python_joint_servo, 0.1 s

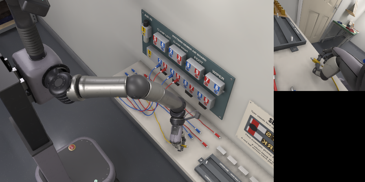R joints 110 45 9 77 101 67 2, 397 -504 27, 15 -34 -93, -91 -42 0, 1, tips 14 28 90, 18 46 91, 6 37 53, -8 36 47. Torso joints 776. Base. Camera -143 -952 1269, 36 52 -77, 80 -60 -4
arm.servo_j([1.927, 0.791, 0.150, 1.344, 1.770, 1.175, 0.032])
arm.gripper.move(0.001)
arm.move_thumb(0.014, 0.028, 0.090)
arm.move_index(0.018, 0.046, 0.091)
arm.move_middle(0.006, 0.037, 0.053)
arm.move_ring(-0.008, 0.036, 0.047)
torso.move(0.776)
base.move(0.000, 0.000, 0.000)

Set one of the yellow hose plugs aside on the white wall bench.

arm.servo_j([1.898, 0.823, 0.156, 1.364, 1.771, 1.141, -0.005])
arm.gripper.move(0.000)
arm.move_thumb(0.017, 0.038, 0.085)
arm.move_index(0.017, 0.038, 0.087)
arm.move_ring(-0.008, 0.037, 0.046)
